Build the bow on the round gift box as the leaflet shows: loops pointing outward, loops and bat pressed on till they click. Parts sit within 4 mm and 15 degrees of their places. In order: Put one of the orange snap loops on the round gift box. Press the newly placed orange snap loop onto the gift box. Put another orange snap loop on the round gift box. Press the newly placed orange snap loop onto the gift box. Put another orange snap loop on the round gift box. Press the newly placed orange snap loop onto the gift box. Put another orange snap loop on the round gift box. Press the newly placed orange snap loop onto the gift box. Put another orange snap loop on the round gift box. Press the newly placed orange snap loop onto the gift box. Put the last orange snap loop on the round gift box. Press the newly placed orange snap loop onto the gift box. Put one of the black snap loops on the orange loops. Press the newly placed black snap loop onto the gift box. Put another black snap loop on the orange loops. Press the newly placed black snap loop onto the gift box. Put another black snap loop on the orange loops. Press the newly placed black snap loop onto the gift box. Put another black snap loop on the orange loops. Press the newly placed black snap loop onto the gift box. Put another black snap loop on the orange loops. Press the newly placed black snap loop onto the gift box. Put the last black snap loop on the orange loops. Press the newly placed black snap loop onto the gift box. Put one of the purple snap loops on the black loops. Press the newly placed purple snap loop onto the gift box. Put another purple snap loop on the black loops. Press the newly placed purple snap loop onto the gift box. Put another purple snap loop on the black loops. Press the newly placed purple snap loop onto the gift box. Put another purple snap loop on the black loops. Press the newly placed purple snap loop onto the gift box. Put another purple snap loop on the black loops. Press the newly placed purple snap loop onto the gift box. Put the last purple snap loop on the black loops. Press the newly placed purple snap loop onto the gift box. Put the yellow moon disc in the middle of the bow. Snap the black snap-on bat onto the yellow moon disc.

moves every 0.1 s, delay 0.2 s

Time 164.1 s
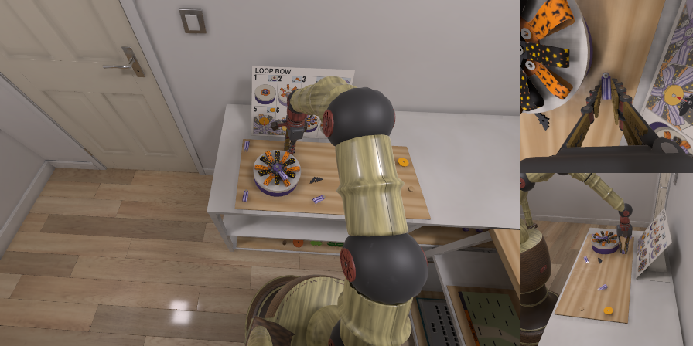C559 R536703402500600500484500599018e544569318

hold
Re499500506
hold
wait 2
R500499498500500500504
hold
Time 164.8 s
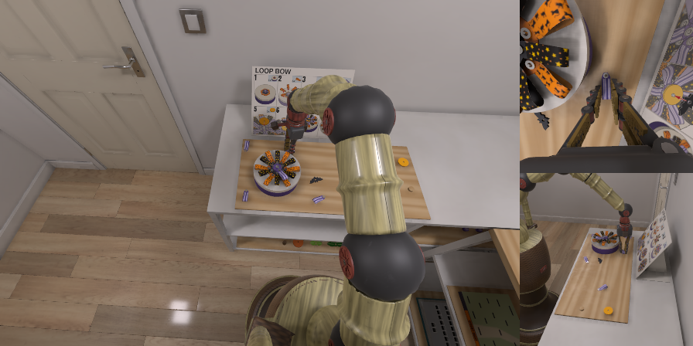C560 R536703402500600500484500599017e544568319

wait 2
R502487501
R503475502
R503461503501501500500
R503455500500502500500
R502449493500504500500
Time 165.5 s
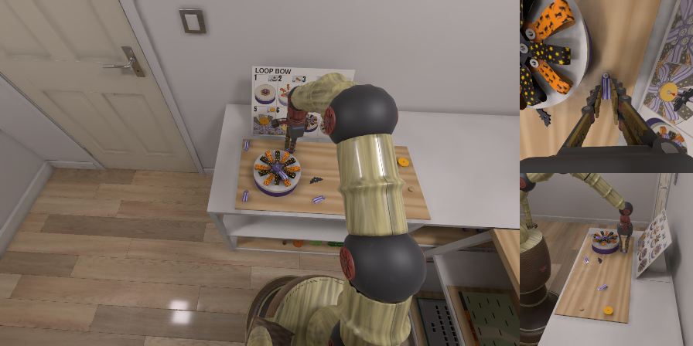C560 R536699402500600500484500599017e544566317

R500450483500505500500
R496459469500506500500
R493469459499507500500
R491484451499507500500
R491494449499506500500
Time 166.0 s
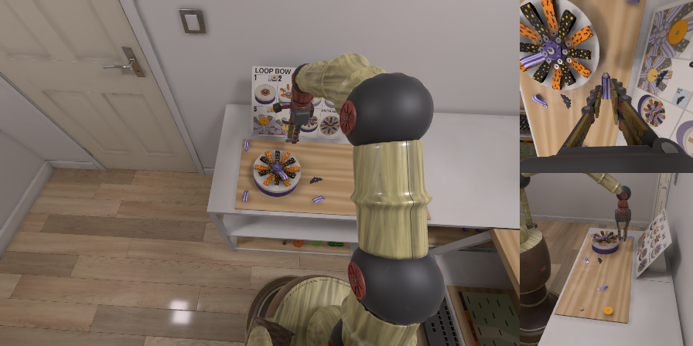C559 R535675395500600501492499600017e545549301

R491507451499506500500
R492514459499505500500
R495518473499504501500
R498517485499503501500
R500512494
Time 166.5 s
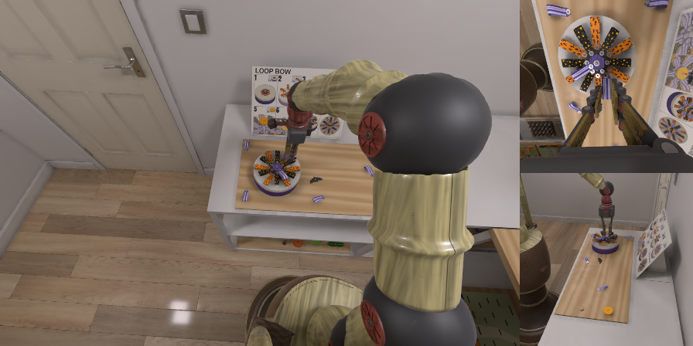C559 R531676373501600500503500600017e543542290

R500506497
R500500499501500500500
hold
hold
hold
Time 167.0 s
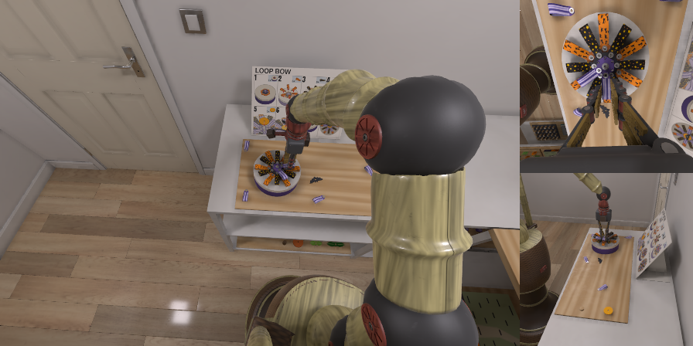C559 R531681370500600500505500600017e543543290

hold
hold
hold
R500498499
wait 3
R501501499
R501505498
R501507498
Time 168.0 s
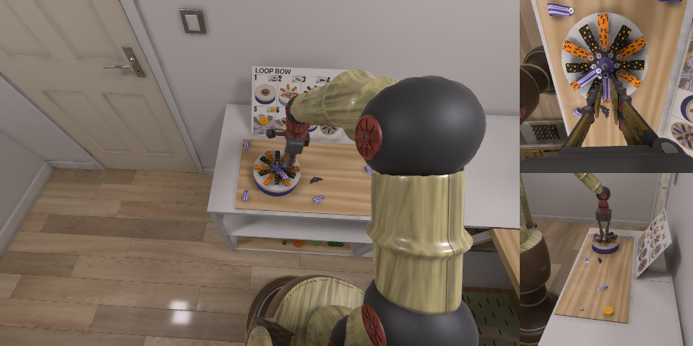C559 R531681370500600500505500600017e543543291

R500507498500500500510
R500504499500500500508
hold
hold
hold
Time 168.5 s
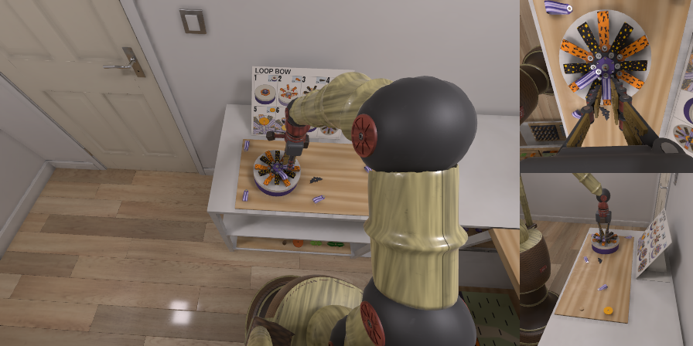C559 R530684371500600500505500600021e543545293

hold
R500499498500500499500
R498491497500500494500
R496482497499500488475
R495480498499500483500
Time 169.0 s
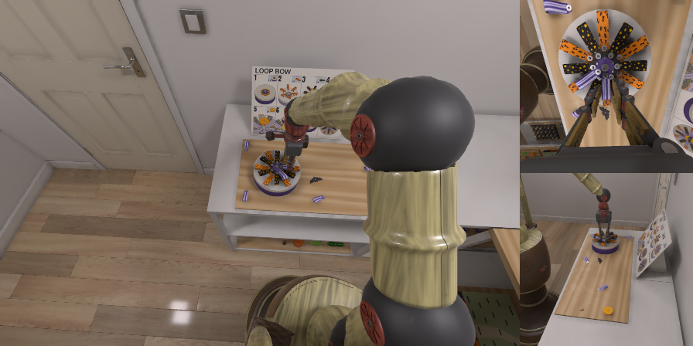C559 R530684370502600500505500600024e542545292

R495486498499500481500
R496495499500500480500
R497500500500500480500
R498505499499500483500
R498506499499500488500
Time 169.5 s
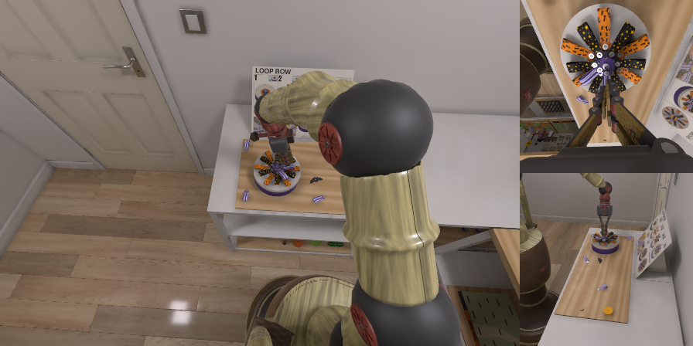C559 R528678370535594499505500600000e531547294

R500503498500500494500
hold
R501497498
hold
R500500499
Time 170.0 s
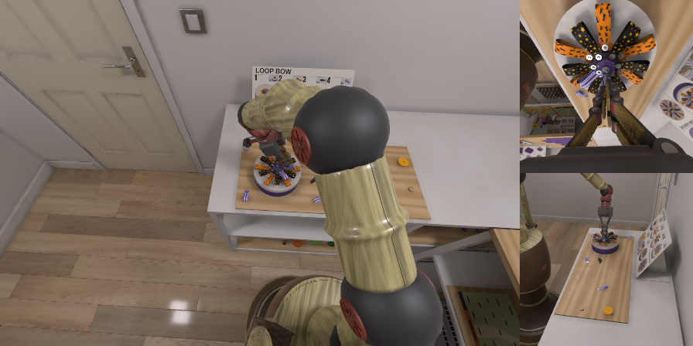C559 R528680370545589498505500600000e527550296

R500503499
R501505499
R501505498
R501504498
R501507496
